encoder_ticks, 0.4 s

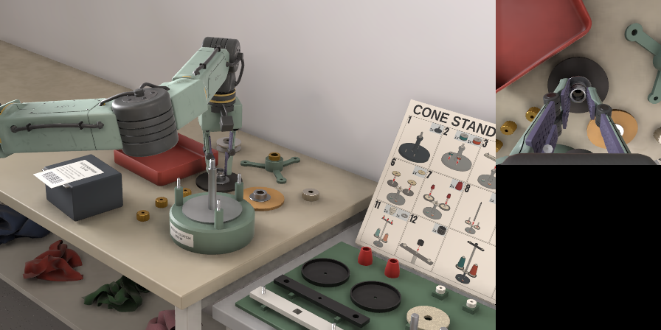R joints 72 100 -87 103 101 -91 -25, 694 -171 838, 0 0 -100, 82 -57 0, 24. Torso joints 591. Base. Camera -433 -1293 1571, 67 62 -42, 69 -73 2
2870,3187,1057,3218,3193,1018,1767,24,591,0,0,2048

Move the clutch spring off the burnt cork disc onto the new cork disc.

2887,3209,1074,3184,3217,999,1721,14,591,0,0,2048
